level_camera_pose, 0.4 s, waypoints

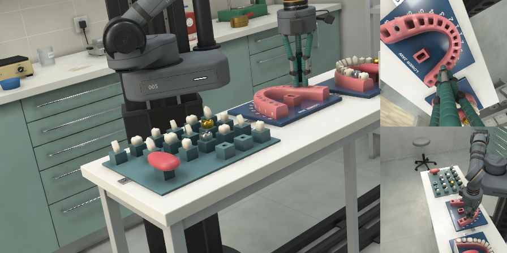R 255 365 1321, -1 100 0, -74 -1 67, 12. Base. Camera 390, -5 32 94, 99 14 0
R564591580499600500426499567012 B500500500

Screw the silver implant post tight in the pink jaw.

R564591580499600500426499567023
